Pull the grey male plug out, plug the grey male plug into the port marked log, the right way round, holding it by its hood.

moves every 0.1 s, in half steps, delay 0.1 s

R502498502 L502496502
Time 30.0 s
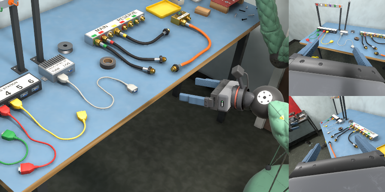C539 R586664645420530447447508584110e688758659 L543674476413522544548517586110e665687353

hold
L496494500502500502500
L486492499504500504500e490512507
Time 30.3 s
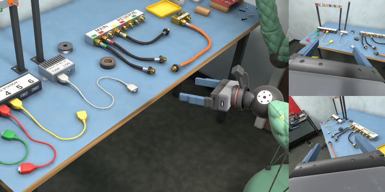C539 R586664645420530447447508584110e688758660 L543673476413521544548517586110e665687353

L476486499508498506500e485516511
L466480500511498509500e479520515
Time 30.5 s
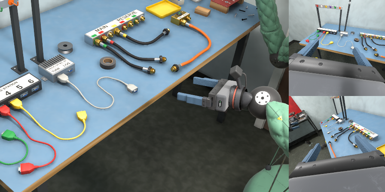C539 R586664645420530447447508584110e688758660 L540673476412518544547515587110e664688354

L458476500513498513500e475526517
L448474499517500515500e471530522
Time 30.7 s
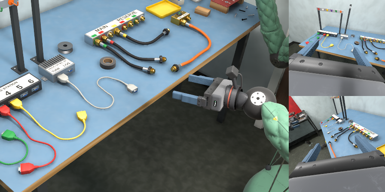C539 R586664645420530447447508584110e688758659 L535670475411512544546513588110e662691356

L442470499519502515500e465532526
L438468501519502517500e460536530
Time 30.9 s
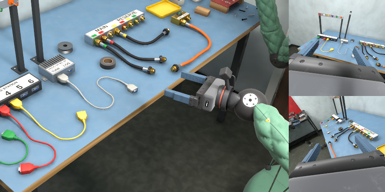C539 R586664645420530447447508584110e688758659 L529668475411504546546510588110e658693358

L432468504519502519500e454538535
L430468510519506519500e450538539
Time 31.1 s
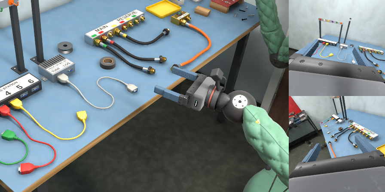C539 R586664645420530447447508584110e688758660 L521664475412495546546507589110e654697361

L429470516519510519500e444540545
L429474524517512517500e439540549
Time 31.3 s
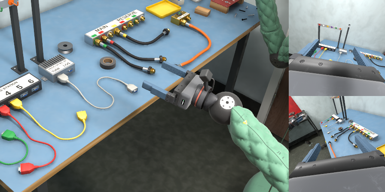C539 R586664645420530447447508584110e688758660 L513661477414485549549503587110e648701366

L430480532515516517500e433536554
L426484542513520515500e427534560
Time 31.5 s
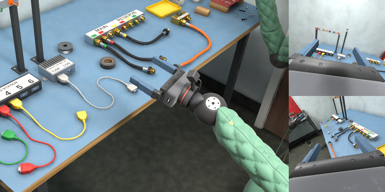C539 R586664645420530447447508584110e688758660 L505659480418477553554502584110e641705371

L429494552509522512500e424528566
L429500564505524510500
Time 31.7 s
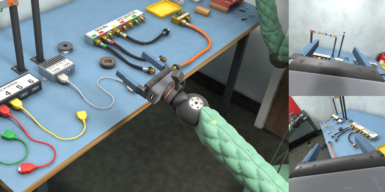C539 R586664645420530447447508584110e688758660 L497659486424472558560501580110e634707378

L430512578498528506500e414518577
L433522586494530500500e412510577
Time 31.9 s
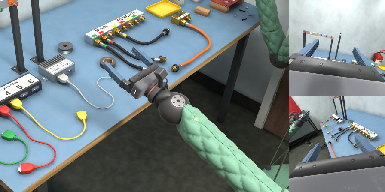C539 R586664645420530447447508584110e688758659 L489660494431470566568503573110e625709385

L433534596488532495500e410504583
L437542600483530491500e413496585
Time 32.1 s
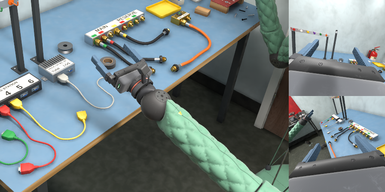C539 R586664645420530447447508584110e688758660 L481664504439473575577505564110e616710394

L440550605479530485500e411488591
L442562607473528479500e413482593
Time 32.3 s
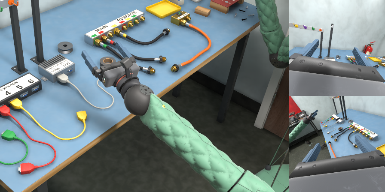C539 R586664645420530447447508584110e688758660 L474670516447482583584505554110e606709403

L446568603469524476500e415474593
L449572597464520472500e417466595
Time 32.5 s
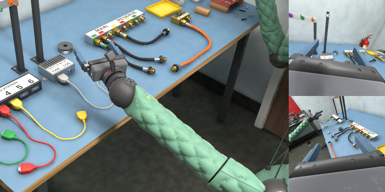C539 R586664645420530447447508584110e688758660 L468678527455496589589503546110e598707413

L453576589460516468500e421460596
L454576579458512466500e427456598
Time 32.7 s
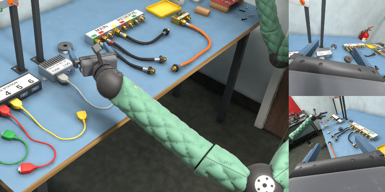C539 R586664645420530447447508584110e688758660 L462686537461513591592499539110e590703422

L458574566454506464500e431452600
L461570552452500465500e437448598
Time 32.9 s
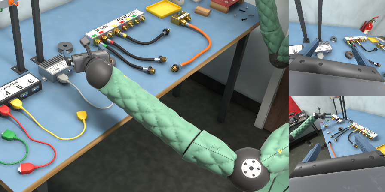C539 R586664645420530447447508584110e688758660 L457695545467533589593493537110e583698432

L466564538452494467500e443446593
L469554524452490469500e451446593
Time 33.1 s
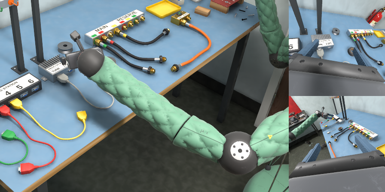C539 R586664646420530447447508584110e688758660 L453702550471551581591488540110e577693441

L473544512454486470500e455444593
L478534503457482474500e461446586
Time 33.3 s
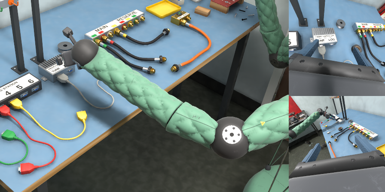C539 R586664645420530447447508584110e688758660 L450708551474567570587485546110e573687449

L480524495457480476500e467446586
L483514489459480480500e471450584
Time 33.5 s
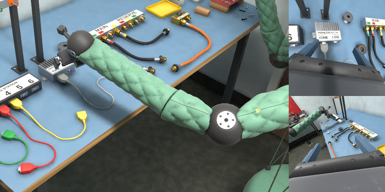C539 R586664645420530447447508584110e688758659 L448711551476579556582485555110e570682456

L487504485463480484500e474452578
L491500482465480488500e480456571
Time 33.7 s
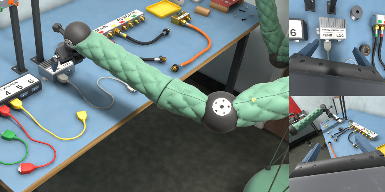C539 R586664646420530447447508584110e688758660 L446712550478587543577488563110e567677462

L493494482469480490500e484458567
L495490484475482491500e487464561
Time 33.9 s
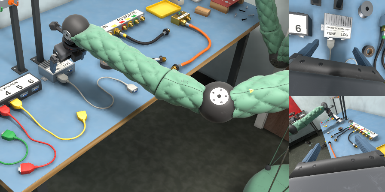C539 R586664645420530447447508584110e688758659 L445712548479593531572493569110e566673467

L497490486480486493500e491470557
L497490486484488497500
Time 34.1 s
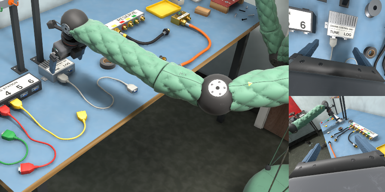C539 R586664645420530447447508584110e688758660 L444712547480595523568496574110e565671471

L499490490488492499500
L502492494494496498500
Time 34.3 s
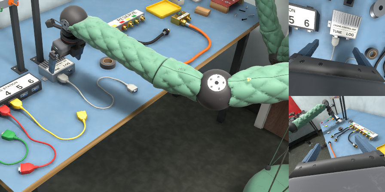C539 R586664645420530447447508584110e688758660 L443711546480596518565500576110e564669472

hold
hold
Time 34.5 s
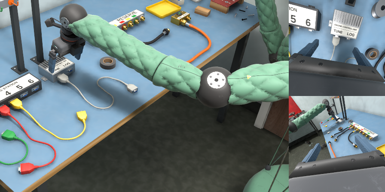C539 R586664645420530447447508584110e688758660 L443711545481597517565500576110e564668473

L504498498
hold
L502500498500500502460
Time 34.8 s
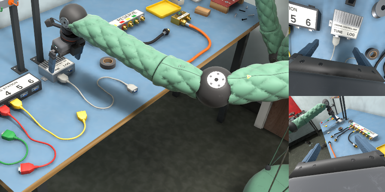C539 R586664645420530447447508584110e688758660 L444711545481597517565500576110e564668473

L500518500500498502460
L496542500500498500460
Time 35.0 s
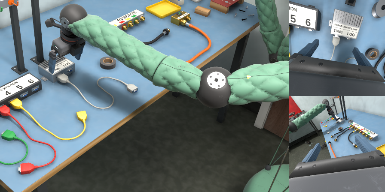C539 R586664645420530447447508584110e688758660 L443711546480597517564500576110e564669473

L492558504500500500460
L492562506502500500470
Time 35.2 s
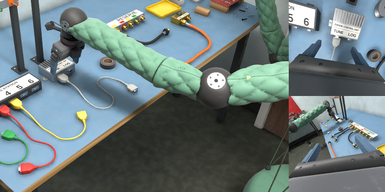C539 R587664645420530447447508584110e688758660 L442717546480597516564500577074e565671476

L494554506
L496540502500500502500
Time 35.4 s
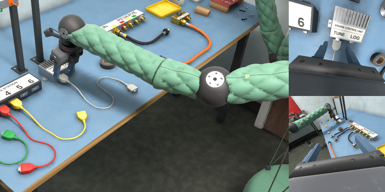C539 R586664645420530447447508584110e688758660 L441725547481597517564499577055e565672479

L498522502
L500510500
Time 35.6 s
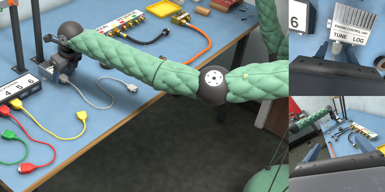C539 R586664645420530447447508584110e688758660 L440729547480597517564500577055e565673481

L502502500
hold
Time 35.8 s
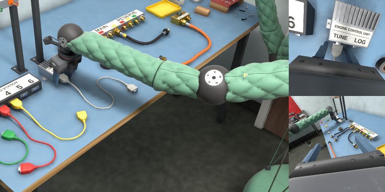C539 R586664645420530447447508584110e688758660 L440730548480596517564500577055e565673482

hold
hold
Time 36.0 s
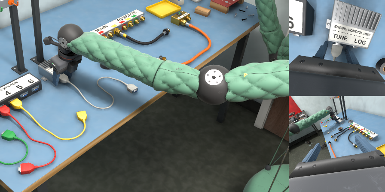C539 R586664645420530447447508584110e688758660 L440730548480596517564500577055e565673482

L504494498500500500460
L504494498500500500460
L504496498500500500460
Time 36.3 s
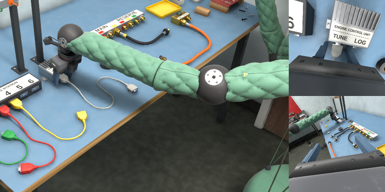C539 R586664645420530447447508584110e688758660 L440730548480597517564500577047e565673482

L504496498500500500460
L504496498500500500470
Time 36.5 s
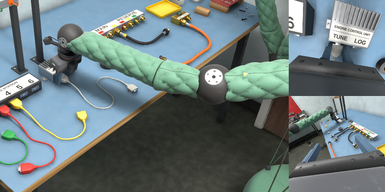C539 R586664645420530447447508584110e688758660 L440730548480597517564500577030e565673482

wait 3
L508496494
L512496491
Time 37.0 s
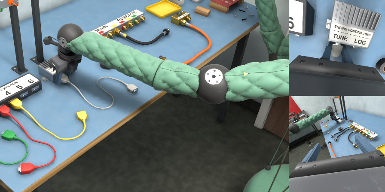C539 R586664645420530447447508584110e688758660 L440730548480597517564500577030e565673482

L517496487
L523496483
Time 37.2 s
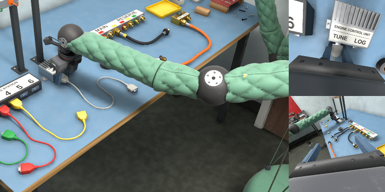C539 R586664646420530447447508584110e688758660 L440730548479596517564500577030e566674479

L525496483
L523496487
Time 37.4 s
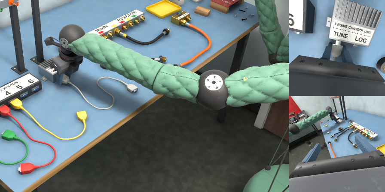C539 R586664645420530447447508584110e688758660 L442730545479597516564501577030e566676475

L524498501
L527498513e505516510
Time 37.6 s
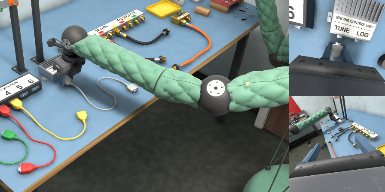C539 R587664645420530447447508584110e688758660 L445730544480597516564500577030e567678472

L529496526
L530496534
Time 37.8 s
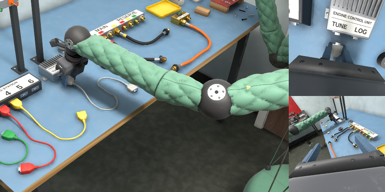C539 R586664646420530447447508584110e688758660 L447730547480597517564500577030e567680471

L524496535
L516496533
